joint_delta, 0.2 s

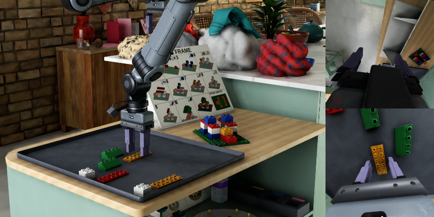R joints -5 50 -84 93 1 -43 84, 34 -265 30, 0 0 -100, -3 100 0, 48. L joints 23 -6 -13 82 1 -106 13, 546 118 326, 0 0 -100, 0 -100 0, 94. Torso joints 682. Base. Camera -1076 -1389 540, 72 66 -24, 68 -74 0

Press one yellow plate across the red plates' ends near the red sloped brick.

R500485502473500513498500 B500500500
